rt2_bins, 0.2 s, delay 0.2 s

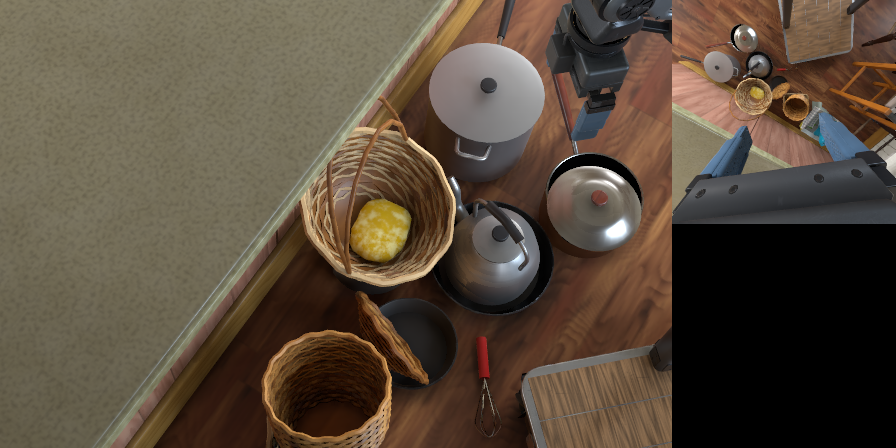R 466 -347 1134, 0 0 -100, 0 100 0, 94. Camera 899 264 2257, -10 -40 -91, -98 20 2

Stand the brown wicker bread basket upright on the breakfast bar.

0 127 128 113 128 128 128 0
